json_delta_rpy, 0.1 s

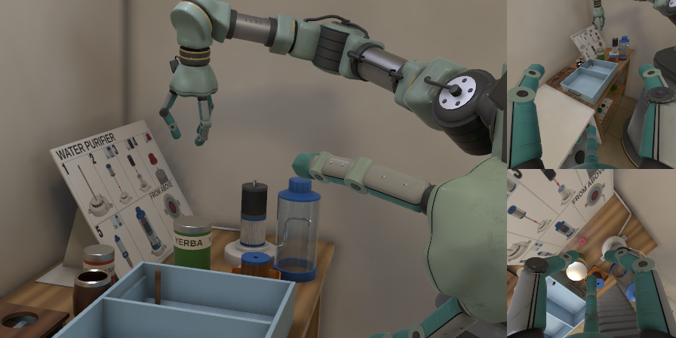R 251 -746 282, -9 -21 -97, -88 48 -2, 45, tips 0 -31 147, 27 15 147, -26 15 147. L 469 69 355, -13 -95 -28, -94 3 34, 142, tips 0 82 147, 71 -41 147, -71 -41 147. Base. Camera 781 390 498, -50 -84 -22, -86 50 4

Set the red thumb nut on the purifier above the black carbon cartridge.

{"right": {"position": {"x": 1.6, "y": 0.4, "z": -23.1}, "rotation": {"roll": 1.4, "pitch": -1.6, "yaw": -7.8}}}
